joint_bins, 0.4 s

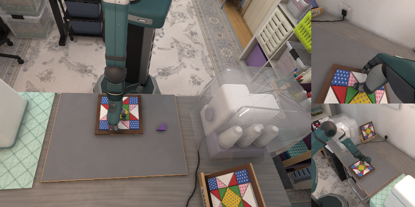R joints -13 52 106 -9 24, 594 155 47, -12 22 -97, 98 -10 -14, 22, tips 15 21 124, 16 72 126, 7 44 74. Torso joints 642. Base. Camera 937 280 782, -56 -1 -83, -23 96 14

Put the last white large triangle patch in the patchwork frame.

128 123 127 133 128 57 128 128 128 128 128 128 128 128 128 128 128 128 128
